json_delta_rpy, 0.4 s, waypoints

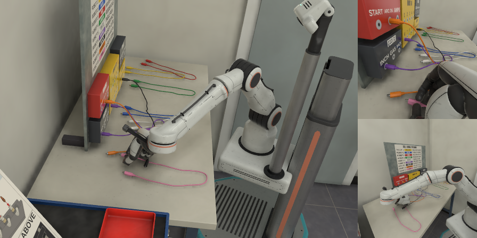R 455 520 5, 48 14 -87, 29 -96 0, 0, tips 25 52 154, 26 79 156, 9 62 101, -14 57 90, -30 56 81. Base. Camera -102 1474 918, 30 -78 -55, -90 -42 11

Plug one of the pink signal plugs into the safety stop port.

{"arm": {"position": {"x": 2.5, "y": -16.0, "z": 69.8}, "rotation": {"roll": -1.0, "pitch": -0.3, "yaw": 0.1}, "thumb": {"thumb_x": 0.4, "thumb_y": 6.9, "thumb_z": -2.8}, "index": {"index_x": 1.3, "index_y": -7.0, "index_z": -3.2}, "middle": {"middle_x": 0.1, "middle_y": 0.1, "middle_z": -7.2}, "ring": {"ring_x": 0.1, "ring_y": 1.0, "ring_z": -6.6}, "little": {"little_x": 0.2, "little_y": 1.6, "little_z": -5.4}}}
